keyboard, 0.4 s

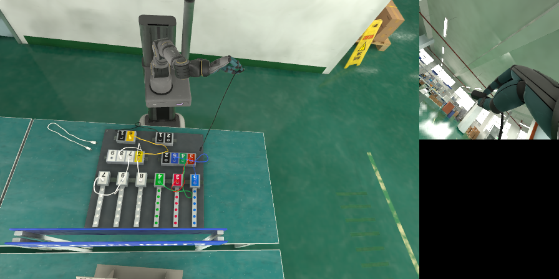R 216 665 664, 91 40 -6, 40 -91 2, 2, tips 13 29 104, 13 50 105, 6 38 52. Base. Camera 1366, 13 88 46, 99 -15 0

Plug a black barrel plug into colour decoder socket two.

> d69 f51 w28 k4 q6 j7 x2 thumb 1 1 0 index 1 -1 0
